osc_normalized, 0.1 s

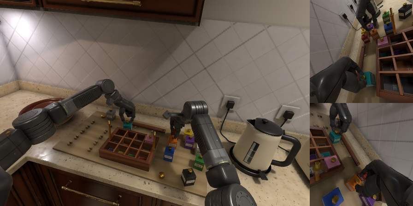R 651 -189 99, 0 0 -100, 86 50 0, 14, tips 15 26 125, 16 68 126, 6 43 73, -10 40 66, -21 39 60. L 680 64 81, -1 0 -100, -52 85 1, 6, tips 15 -32 124, 15 -62 126, 6 -43 74, -10 -40 66, -21 -39 60. Base. Camera 46 -227 588, 85 20 -49, 28 -96 8

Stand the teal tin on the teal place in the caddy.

[0.000, 0.000, 0.000, 0.000, 0.000, 0.000, 0.72, 0.000, 0.000, 0.000, 0.000, 0.000, 0.000, 0.000, 0.000, 0.000, 0.000, 0.000, 0.000, 0.000, 0.000, 0.000, 0.000, 0.000, 0.000, 0.000, 0.000, 0.000, 1.00, 0.000, -0.006, 0.000, 0.006, 0.012, 0.001, 0.000, 0.000, 0.000, 0.000, 0.000, 0.000, 0.000, 0.000, 0.000, 0.000, 0.000, 0.000]
